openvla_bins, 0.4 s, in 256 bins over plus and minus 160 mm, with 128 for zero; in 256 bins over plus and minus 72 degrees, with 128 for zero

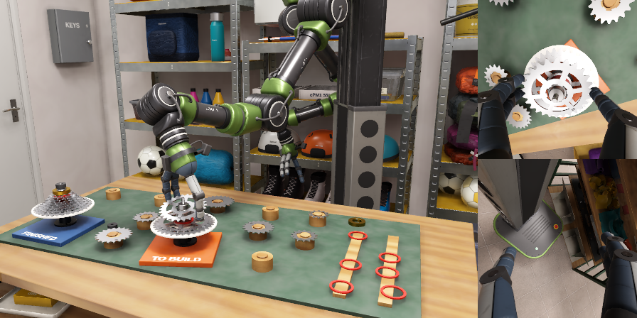R 228 72 1774, 10 93 -34, -59 -22 -78, 126, tips 0 -75 146, 12 74 147, -12 74 147. L -123 104 981, 5 90 42, 62 30 -72, 101, tips 0 59 145, 12 -58 147, -12 -59 147. Base. Camera 1352, -2 -97 -24

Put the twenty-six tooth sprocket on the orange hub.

128 128 128 128 128 128 255 128 128 128 128 128 128 128 128 128 128 127 128 114 127 130 173 128 128 128 128 128 128 128 128 128 128 128 128
